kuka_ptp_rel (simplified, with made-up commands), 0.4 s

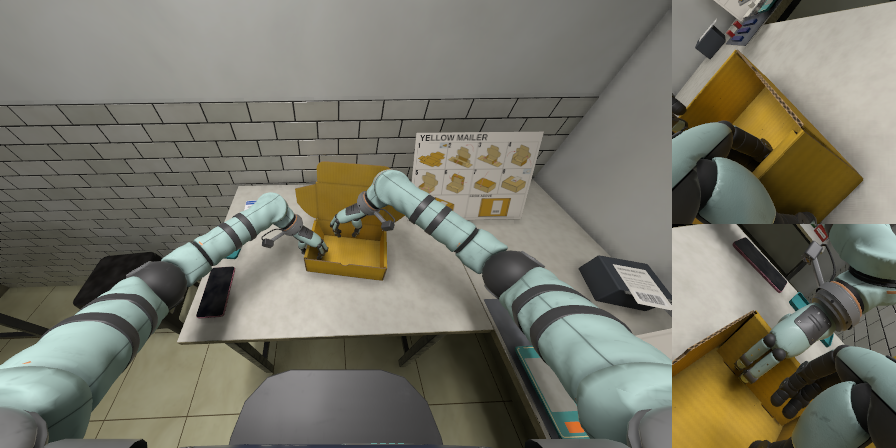R joints 54 27 -43 77 99 -82 -19, 510 -31 955, 4 -1 -100, 9 100 -1, 30, tips 13 18 104, 18 60 105, 3 60 105. L joints 50 27 -47 66 110 -83 -44, 488 72 876, -1 0 -100, 14 99 0, 24, tips 13 -21 104, 18 -57 105, 4 -58 105. Torso joints 337. Base. Head 0 46. Camera 96 0 1465, 66 0 -75, 0 -100 0

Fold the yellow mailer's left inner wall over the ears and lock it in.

R: PTP_REL {A1 8.08, A2 -12.05, A3 -1.26, A4 -17.16, A5 -4.77, A6 4.92, A7 -3.12}
R: GRIP(30.4)
L: PTP_REL {A1 -0.06, A2 0.39, A3 0.20, A4 0.00, A5 0.34, A6 -0.31, A7 -0.24}
L: GRIP(7.0)
L: SET_thumb({thumb_x 0.2, thumb_y -7.2, thumb_z -2.2})
L: SET_index({index_x 0.0, index_y 4.4, index_z -1.3})
L: SET_middle({middle_x 0.0, middle_y 2.8, middle_z 0.1})
